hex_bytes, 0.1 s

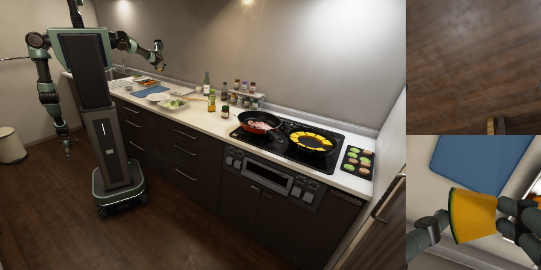R -420 442 2036, 0 100 0, -99 0 16, 43, tips 0 -30 145, 12 29 146, -12 29 146. L -1091 983 1329, -13 99 5, 40 9 -91, 126, tips 0 75 145, 12 -74 147, -12 -74 147. Base. Camera 1487, 1 51 86, 100 -2 0

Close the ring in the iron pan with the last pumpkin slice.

800800800800800800C72800800800800800800800800800800800800800800800000800800800800800800800800800800800800
